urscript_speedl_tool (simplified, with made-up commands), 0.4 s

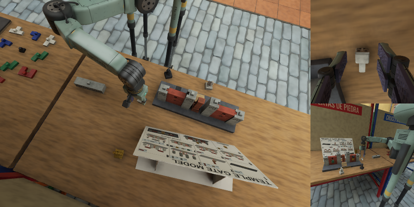R -46 704 295, 3 100 6, -88 0 47, 45. Base. Camera 761, 4 93 36, 100 -5 0

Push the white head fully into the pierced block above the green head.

speedl(in_tool([0.001, -0.001, 0.027, 0.00, 0.00, 0.00]), a=5)
rq_move(159)
set_base([0.000, 0.000, 0.000])
